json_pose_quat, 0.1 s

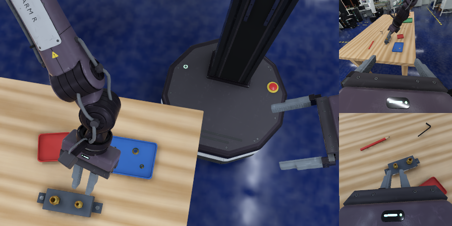R 519 -310 82, 64 -12 -75, -19 -98 0, 22. L 338 62 205, 30 -87 -39, -95 -24 -20, 110. Camera 546 -121 900, -27 -6 -96, -24 97 1
{"right": {"position": [0.519, -0.310, 0.082], "rotation": [0.032, 0.933, -0.088, 0.349], "gripper": 0.022}, "left": {"position": [0.338, 0.062, 0.205], "rotation": [0.271, 0.621, -0.556, 0.481], "gripper": 0.110}}

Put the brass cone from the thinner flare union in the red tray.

{"right": {"position": [0.525, -0.311, 0.078]}, "left": {"position": [0.338, 0.061, 0.205], "rotation": [0.270, 0.621, -0.556, 0.482]}}
